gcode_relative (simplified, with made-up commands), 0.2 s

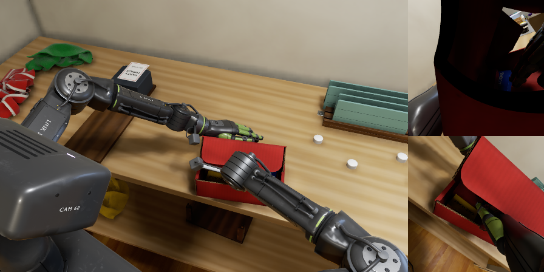R 460 -63 856, -16 -4 -99, 94 28 -17, 29, tips 55 104 74, 26 144 96, 4 153 102, -17 144 99, -40 123 85. L 625 31 833, 11 -38 -92, -74 58 -33, 8, tips 54 -104 74, 24 -134 107, 4 -120 123, -14 -119 118, -34 -108 100. Base. Camera -11 -296 1618, 58 41 -71, 56 -83 -2

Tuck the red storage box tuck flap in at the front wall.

T1 G91 G1 X-12.2 Y-4.6 Z8.0 A-0.3 B-1.2 C0.8 S29.9
T2 G91 G1 X0.0 Y0.0 Z0.0 A0.0 B0.0 C0.0 S8.1
